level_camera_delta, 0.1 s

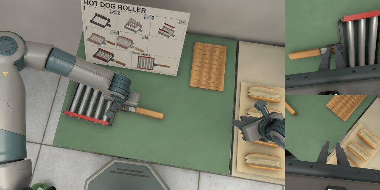R 353 912 181, -13 94 32, 92 0 39, 24. L -81 1031 268, 0 100 0, -96 0 28, 14. Base. Camera 1911, -1 96 30, 100 1 0

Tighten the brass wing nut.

R500500500 L500500502501502500495 B500500500
